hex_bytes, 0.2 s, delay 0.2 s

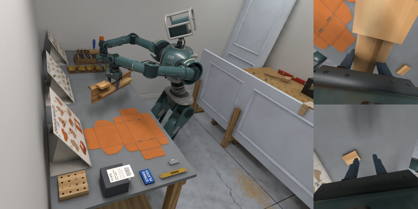R -360 741 1714, 0 100 1, 86 0 51, 40. L -212 710 1349, 0 100 0, -87 0 49, 58. Base. Camera 889, 7 52 85, 99 -14 0

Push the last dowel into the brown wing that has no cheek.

800800800800800800A26800800800800800800D687D586D839
